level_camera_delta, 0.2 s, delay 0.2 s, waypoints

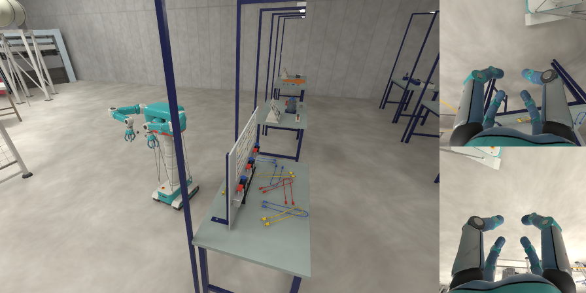R -962 1007 2013, -19 98 2, -78 -14 -60, 44, tips 0 -29 123, 28 0 123, 0 28 123, -28 0 123. L -664 1009 1850, 15 98 -13, -11 14 98, 44, tips 0 29 123, 29 0 123, 0 -29 123, -29 0 123. Base. Camera 1230, -1 48 88, 100 2 0

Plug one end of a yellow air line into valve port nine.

R501500500499500501499t500501500i500500501m500500501r500500501 L500500500500501500499t500500500i500500500m500500500r500500500 B590498616
